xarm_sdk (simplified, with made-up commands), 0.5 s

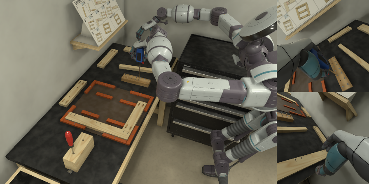R 742 -692 125, 17 9 -98, 87 44 19, 72, tips 22 12 153, 29 105 155, 6 104 155. L 732 -241 230, 1 -1 -100, -96 26 -2, 35, tips 22 -31 153, 29 -87 155, 6 -86 154. Base. Camera 613 1142 1154, 7 -74 -66, -99 -11 3
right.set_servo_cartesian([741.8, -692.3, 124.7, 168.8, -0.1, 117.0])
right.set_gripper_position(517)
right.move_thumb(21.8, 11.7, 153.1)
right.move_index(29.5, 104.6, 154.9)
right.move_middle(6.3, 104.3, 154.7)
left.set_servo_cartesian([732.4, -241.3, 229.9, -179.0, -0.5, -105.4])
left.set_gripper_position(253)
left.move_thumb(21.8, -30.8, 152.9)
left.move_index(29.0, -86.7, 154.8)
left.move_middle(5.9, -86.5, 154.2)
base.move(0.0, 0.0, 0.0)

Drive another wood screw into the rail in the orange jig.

right.set_servo_cartesian([742.4, -692.5, 124.2, 168.9, -0.1, 117.0])
right.move_thumb(21.9, 11.2, 153.2)
right.move_middle(6.3, 104.6, 154.7)
left.set_servo_cartesian([731.3, -243.7, 229.0, -179.1, -0.3, -105.4])
left.set_gripper_position(143)
left.move_thumb(23.2, -64.8, 141.7)
left.move_index(29.4, -63.2, 147.8)
left.move_middle(5.9, -74.0, 150.5)
base.move(0.0, 0.1, 0.0)
